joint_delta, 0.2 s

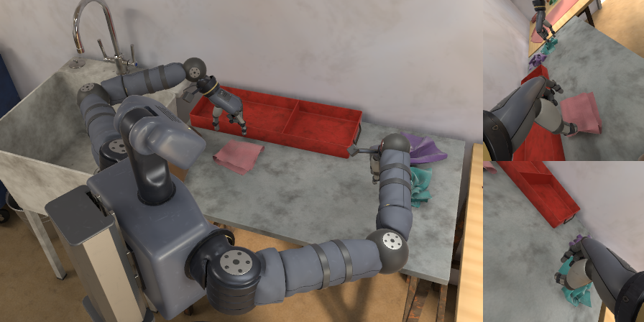R joints 81 27 -76 67 85 -60 -9, 680 -93 89, -2 -1 -100, 68 73 -3, 14, tips 15 27 124, 15 67 125, 6 43 74, -10 40 65, -21 39 59. L joints 76 79 -70 109 108 -64 -32, 470 316 136, 0 0 -100, -53 85 0, 52, tips 15 -1 125, 15 -92 126, 6 -44 74, -10 -40 66, -21 -39 60. Torso joints 607. Base. Camera -229 -694 1141, 43 59 -68, 77 -63 -6

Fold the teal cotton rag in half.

R502472493453471513536502t500498500i500500500m500500500r500500500l500500500 L502488503519486503529494t500496500i500505500m500500501r500500501l500500500 B500500500
